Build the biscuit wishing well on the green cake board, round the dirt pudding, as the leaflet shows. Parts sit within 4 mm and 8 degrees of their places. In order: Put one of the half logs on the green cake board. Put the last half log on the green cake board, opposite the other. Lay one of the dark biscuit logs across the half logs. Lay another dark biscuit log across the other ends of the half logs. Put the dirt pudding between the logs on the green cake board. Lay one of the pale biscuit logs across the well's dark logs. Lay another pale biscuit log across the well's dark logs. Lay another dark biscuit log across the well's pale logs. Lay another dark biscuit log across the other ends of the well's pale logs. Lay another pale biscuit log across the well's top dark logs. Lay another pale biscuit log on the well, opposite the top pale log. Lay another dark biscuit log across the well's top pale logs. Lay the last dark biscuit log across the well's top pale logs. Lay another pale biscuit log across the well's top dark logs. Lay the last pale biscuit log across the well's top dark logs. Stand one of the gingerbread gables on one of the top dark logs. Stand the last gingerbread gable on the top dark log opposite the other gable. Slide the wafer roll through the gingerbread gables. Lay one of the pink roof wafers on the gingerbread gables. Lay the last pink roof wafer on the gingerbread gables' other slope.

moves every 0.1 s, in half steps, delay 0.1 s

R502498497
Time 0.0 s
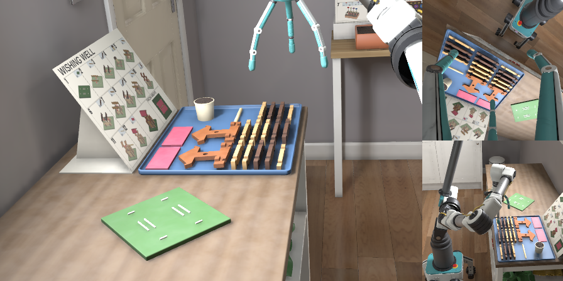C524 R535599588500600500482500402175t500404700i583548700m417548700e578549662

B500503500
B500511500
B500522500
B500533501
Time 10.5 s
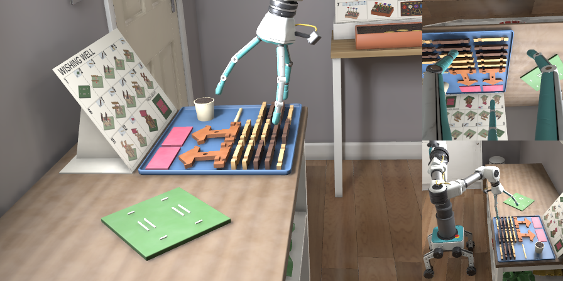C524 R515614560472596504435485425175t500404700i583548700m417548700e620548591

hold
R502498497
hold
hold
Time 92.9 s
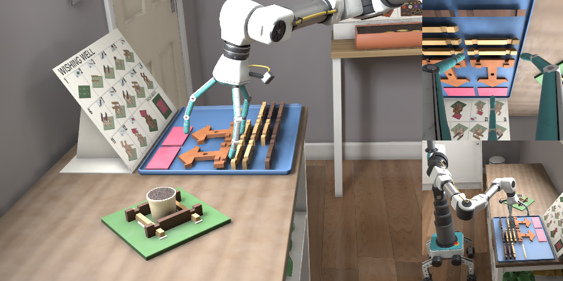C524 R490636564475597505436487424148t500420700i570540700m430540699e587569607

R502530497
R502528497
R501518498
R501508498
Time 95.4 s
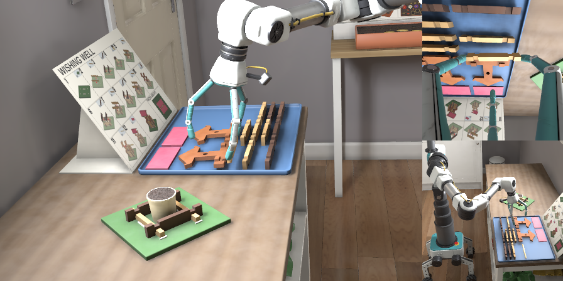C524 R488634560474597504440487421127t500426700i566540700m449530700e585570606

R438444391500468500500e408494455
R434452385500466500500
R434456382500466500500
R435458380500464500500
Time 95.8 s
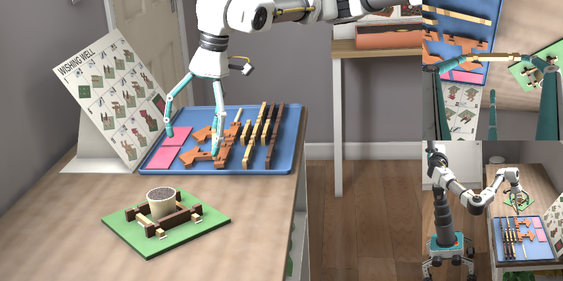C524 R477625543474597499455487412127t500426700i566540700m449530700e570569599

R433458379500464500500
R433458379500464500500
R433458379502464501500
R435458380501464503500
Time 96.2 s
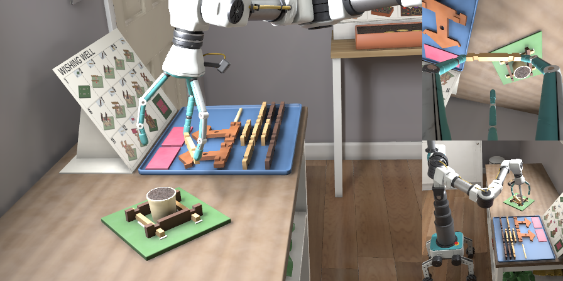C524 R466619523476597494474487404127t500426700i566540700m449530700e554568587

R436460379501464503500
R435462380499464502500
R435474380499464502500e431472402
R438496382500466500500
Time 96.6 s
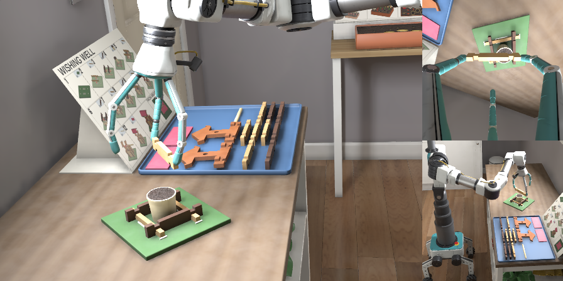C524 R455613503477597489494487401127t500426700i566540700m449530700e540565572

R450538401499472502500
R463580426499478502500i491487502
R480602460
R491600480
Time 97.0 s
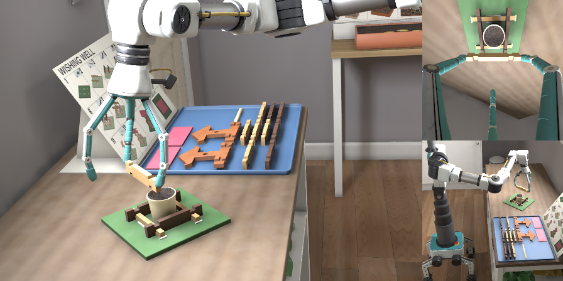C524 R447620487480597485510487401127t500426700i566540700m449530700e532564557

R500574493
R502550497
hold
R501510498
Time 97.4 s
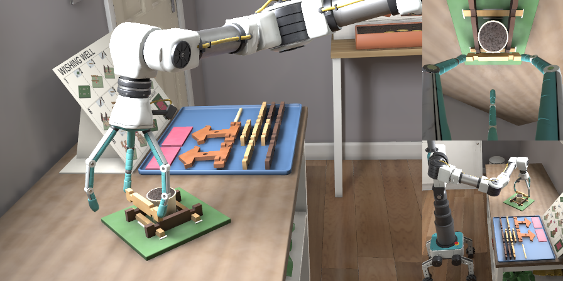C524 R446632486479597484512487402128t500426700i567540700m449530700e532571554

hold
hold
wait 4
R503500499504500498500
R503504499505502496500
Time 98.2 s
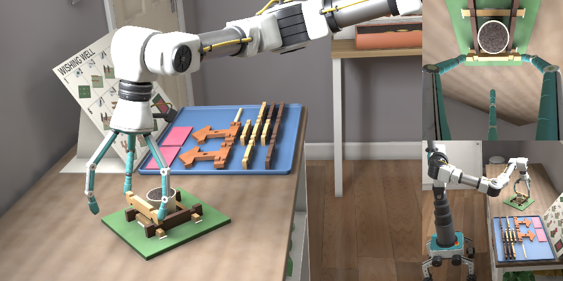C524 R446633486479597484511487402128t500426700i567540700m449530700e533572554

R503508499
R501512498
R501512498
R501510498
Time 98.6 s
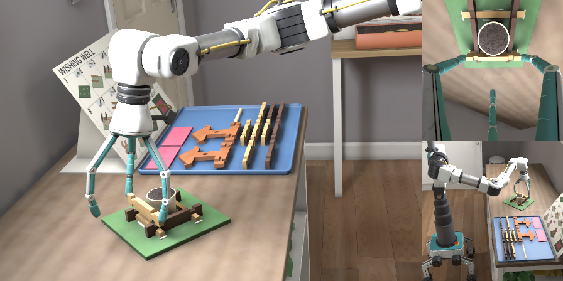C524 R446635487481597487510488401128t500426700i567540700m449530700e532572553

R501508498
hold
R504502498
hold
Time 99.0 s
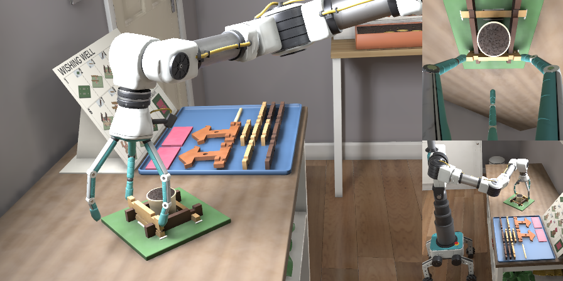C524 R446637487481597486510488401128t500426700i567540700m449530700e532573553

hold
hold
R501498498
hold
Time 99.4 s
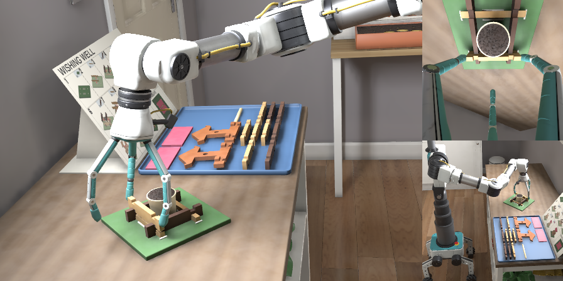C524 R446637486481597487510488401128t500426700i567540700m449530700e532573553

hold
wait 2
R501500498
R501504498
hold
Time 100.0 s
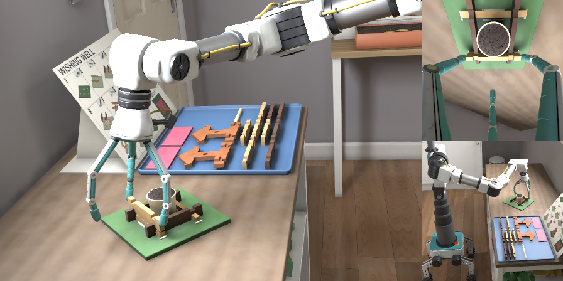C524 R446637487481597487510488401128t500426700i567540700m449530700e532573553

R502504497t500506500i492491501
Rt500502500i497497500
Rt500499500i501500500
Ri501501500m499501500
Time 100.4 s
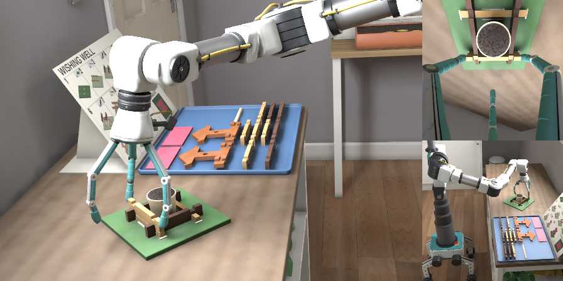C524 R446638486481597486510488401128t500425699i567540699m449530700e532573553

Rt500499500i502501500m498501500
Rt500498500i502501500m497502500
Rt500494501i505502501m493504500
Rt500492500i507503500m485508499
Rt500496500i504501500m483509499
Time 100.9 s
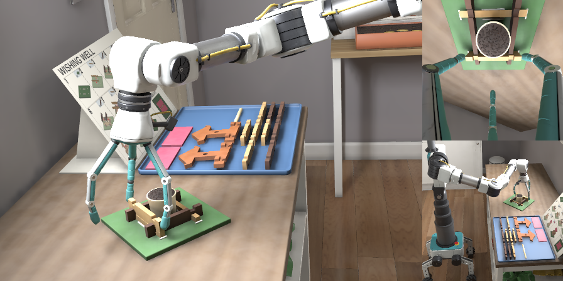C524 R446638486481597487510488401138t500421700i571543700m445532701e532573553

Ri500499500
R501498498i498498500
Ri497498500
hold
hold
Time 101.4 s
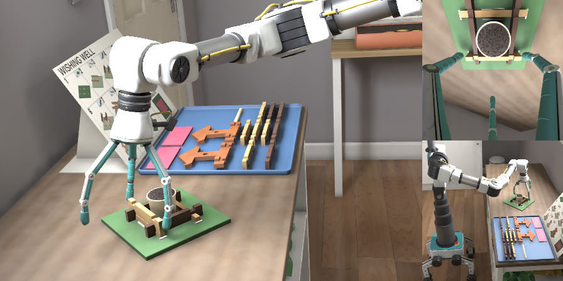C524 R446638486481597487510488401153t500416700i572542700m429541700e532573553

R503484499
R504468505500502500500
R513448524502506501500
R525438551500510500500t500503500i498499500m502499500e516474554
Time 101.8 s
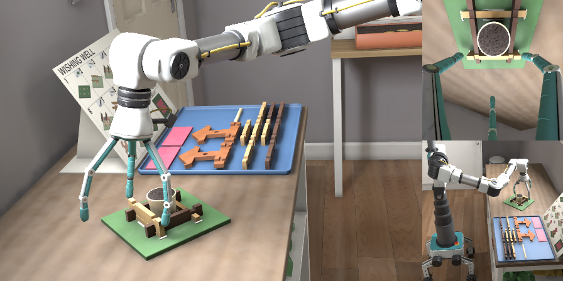C524 R446636487481597487510488401153t500416700i571541700m429541700e532573553

R539446582499518502500t500504501i496497501m505497501e533480584
R551462609499522502500t500508501i490494502m511494502
R559482623500526500500t500502500i498499500m502499500
R560492628500526500500t500498499i503502499m496502499
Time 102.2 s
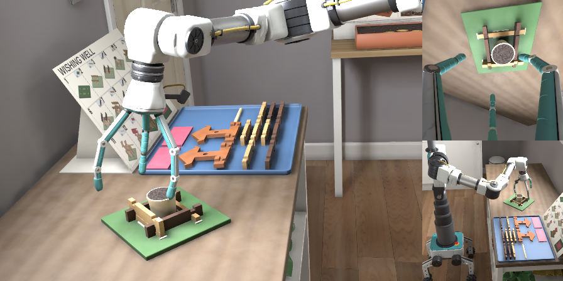C524 R452628501478597488500488401137t500423700i564537701m436537701e537569565

R560498628500528500500
R562500629500528500500
R563502627500526500500
R562500629500526500500e589492585
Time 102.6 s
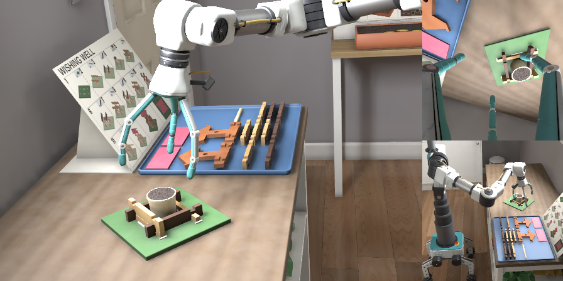C524 R461628523476597492485488402147t500420699i569540700m431540700e549571582

R563502627500526500500e590488579
R560500628500528500500e593486574
R563502627500528500500e595486567
R563500627500528500500
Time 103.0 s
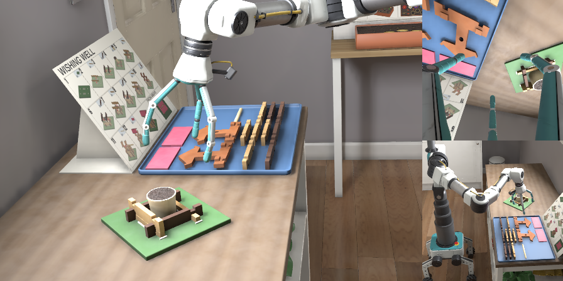C524 R471628544475597495470487405147t500420699i569540700m431540700e565569595

R563500627500526500500
R563500627500526500500
R563500627501526498500
R563500627501526498500
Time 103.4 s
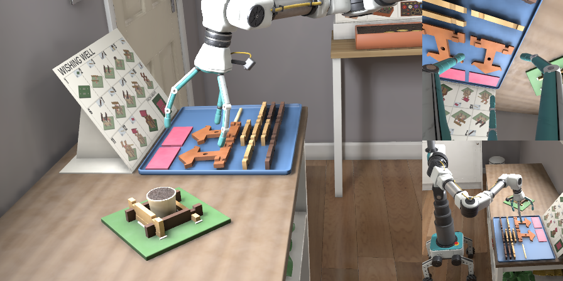C524 R481629566474596499456487411147t500420699i569540700m431540700e581567605

R563502627500528500500
R562506625500526500500
R558518613500524500500
R549526593500520500500
